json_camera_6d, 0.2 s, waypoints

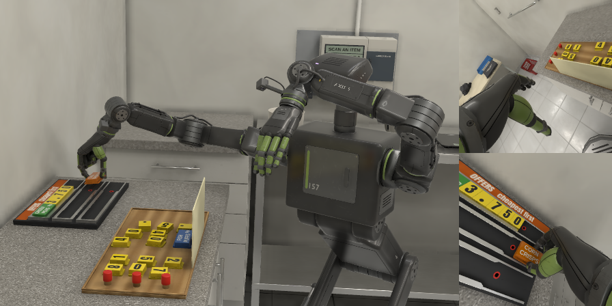R -424 68 2027, 12 96 24, -99 9 13, 19, tips 15 23 124, 15 69 125, 7 45 63, -10 43 56, -22 41 51. L 100 25 1534, -3 96 27, 55 -21 81, 96, tips 15 12 123, 21 -106 124, 4 -106 125, -13 -107 122, -28 -104 102. Base. Camera 671, 3 -96 -27
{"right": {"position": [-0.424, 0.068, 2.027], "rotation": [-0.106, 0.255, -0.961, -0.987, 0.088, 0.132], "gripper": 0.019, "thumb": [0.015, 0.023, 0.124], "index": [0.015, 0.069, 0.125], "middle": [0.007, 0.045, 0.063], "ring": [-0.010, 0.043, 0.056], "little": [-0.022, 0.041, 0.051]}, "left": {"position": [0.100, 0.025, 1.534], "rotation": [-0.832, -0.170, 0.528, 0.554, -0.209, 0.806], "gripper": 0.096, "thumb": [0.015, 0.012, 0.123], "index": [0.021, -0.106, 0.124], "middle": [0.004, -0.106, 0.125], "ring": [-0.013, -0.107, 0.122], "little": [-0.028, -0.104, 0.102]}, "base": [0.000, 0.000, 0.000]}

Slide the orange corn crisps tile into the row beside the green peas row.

{"right": {"position": [-0.423, 0.070, 2.027], "rotation": [-0.101, 0.258, -0.961, -0.988, 0.090, 0.128], "gripper": 0.003, "thumb": [0.016, 0.040, 0.120], "index": [0.017, 0.054, 0.121], "middle": [0.007, 0.044, 0.063], "ring": [-0.010, 0.043, 0.056], "little": [-0.021, 0.041, 0.051]}, "left": {"position": [0.100, 0.025, 1.534], "rotation": [-0.832, -0.171, 0.528, 0.554, -0.209, 0.806], "gripper": 0.096, "thumb": [0.015, 0.012, 0.123], "index": [0.021, -0.106, 0.124], "middle": [0.004, -0.106, 0.125], "ring": [-0.013, -0.107, 0.122], "little": [-0.028, -0.104, 0.102]}, "base": [0.000, 0.000, 0.000]}
